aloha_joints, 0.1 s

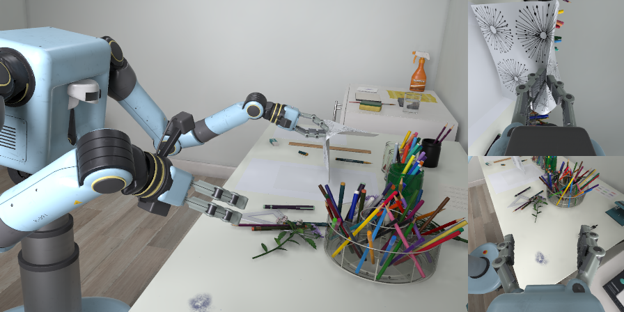R joints 42 47 91 97 -86 132, 577 -336 223, 41 77 -49, 89 -46 2, 104. L joints 32 25 98 11 -49 104, 712 413 159, 95 14 -27, 27 4 96, 2. Torso joints 289. Camera 778 -1030 549, -22 92 -33, 97 25 5
[0.554, 0.439, 1.714, 0.193, -0.852, 1.817, 0.02, 0.729, 0.822, 1.581, 1.699, -1.510, 2.309, 1.00, 0.289]

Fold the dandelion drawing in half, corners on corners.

[0.449, 0.441, 1.743, 0.114, -0.695, 1.889, 0.00, 0.728, 0.823, 1.583, 1.699, -1.508, 2.310, 1.00, 0.289]
